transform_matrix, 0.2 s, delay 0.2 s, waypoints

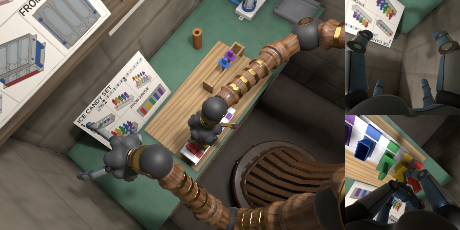R 462 279 159, 5 20 -98, -7 98 20, 0, tips 0 35 114, 21 0 182, -1 -8 139, -19 1 179. L 565 575 423, 59 40 -71, -80 12 -59, 195, tips 0 110 179, 110 0 179, 0 -110 179, -110 0 179. Base. Camera 271 431 1211, 31 -11 -94, -63 -77 -11
right matrix: -0.996 -0.071 0.049 0.462 -0.060 0.977 0.203 0.279 -0.062 0.200 -0.978 0.159; gripper: 0.000; thumb: 0.000 0.035 0.114; index: 0.021 0.000 0.182; middle: -0.001 -0.008 0.139; ring: -0.019 0.001 0.179
left matrix: 0.150 -0.796 0.587 0.565 -0.910 0.121 0.396 0.575 -0.386 -0.594 -0.706 0.423; gripper: 0.195; thumb: 0.000 0.110 0.179; index: 0.110 0.000 0.179; middle: 0.000 -0.110 0.179; ring: -0.110 0.000 0.179
base: 0.000 0.000 0.000

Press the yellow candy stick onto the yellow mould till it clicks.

right matrix: -0.996 -0.080 0.044 0.462 -0.069 0.977 0.201 0.279 -0.059 0.198 -0.979 0.147; thumb: 0.000 0.034 0.121; index: 0.006 -0.001 0.174; middle: 0.000 -0.014 0.128; ring: -0.011 0.000 0.175
left matrix: 0.149 -0.798 0.584 0.565 -0.912 0.118 0.393 0.576 -0.383 -0.591 -0.710 0.422
